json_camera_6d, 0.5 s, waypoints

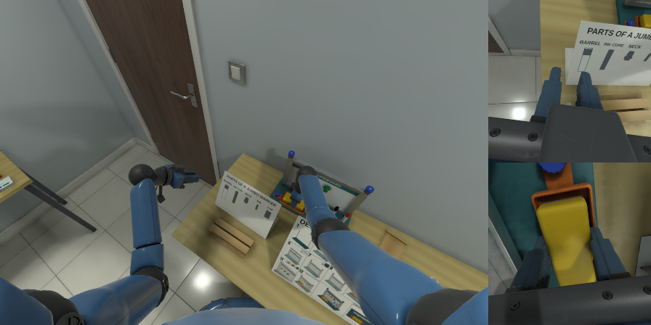R 250 188 1007, 0 62 78, -55 65 -52, 47. L -204 58 847, 54 7 84, 71 50 -50, 22. Base. Head 0 52. Camera 957, 0 -62 -78
{"right": {"position": [0.250, 0.188, 1.007], "rotation": [0.836, 0.433, -0.338, -0.549, 0.654, -0.521], "gripper": 0.047}, "left": {"position": [-0.204, 0.058, 0.847], "rotation": [0.451, -0.866, -0.216, 0.709, 0.495, -0.502], "gripper": 0.022}, "base": [0.000, 0.000, 0.000], "head": [-0.001, 0.900]}

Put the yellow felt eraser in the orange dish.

{"right": {"position": [0.249, 0.190, 1.009], "rotation": [0.836, 0.434, -0.337, -0.549, 0.655, -0.519], "gripper": 0.062}, "left": {"position": [-0.204, 0.058, 0.848], "rotation": [0.451, -0.866, -0.216, 0.709, 0.495, -0.502], "gripper": 0.022}, "base": [0.000, 0.000, 0.000], "head": [0.000, 0.902]}
